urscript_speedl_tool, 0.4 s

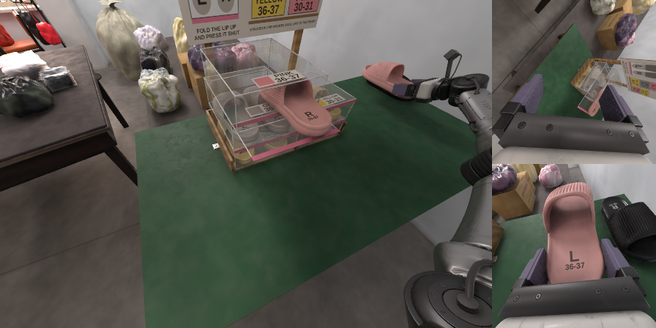R 627 346 656, -33 38 86, 93 0 36, 82. L -339 7 105, -6 76 64, 45 -56 70, 94. Base. Head -36 52. Camera 452, 0 79 62, 100 0 0

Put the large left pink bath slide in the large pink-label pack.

speedl(in_tool([0.000, 0.000, 0.000, 0.00, 0.00, 0.00]), a=5) # right
rq_move(59) # right
speedl(in_tool([0.000, 0.000, 0.000, 0.00, 0.00, 0.00]), a=5) # left
rq_move(0) # left
set_base([0.006, 0.022, -0.025])
set_head([0.00, 0.00])
